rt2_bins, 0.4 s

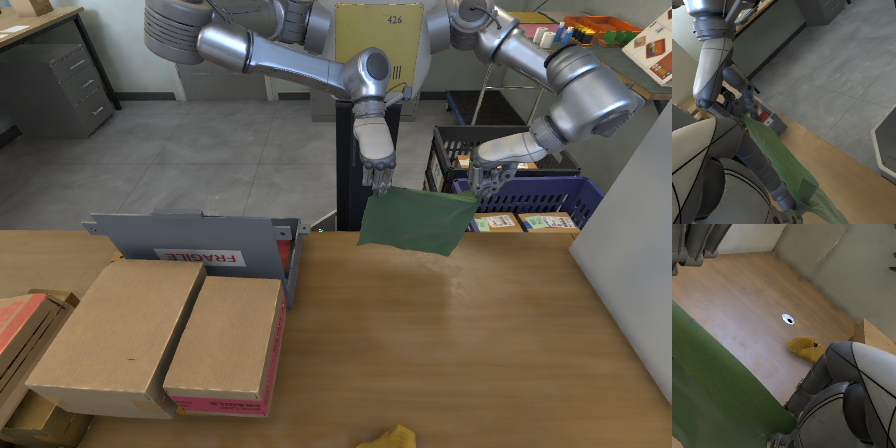R 513 -2 226, 0 0 -100, 99 16 0, 0, tips 17 43 133, 18 59 134, 7 49 68, -11 46 60. L 546 201 247, 0 0 -100, 26 97 0, 0, tips 17 -42 133, 18 -58 134, 7 -49 68, -11 -46 60. Base. Camera 1099 -71 682, -72 -3 -69, -3 100 -1

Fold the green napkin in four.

0 127 128 112 128 128 124 255 128 128 128 128 128 128 128 128 128 128 128 128 128 127 116 128 130 124 255 128 128 128 128 128 128 128 128 128 128 128 128 128 128 128
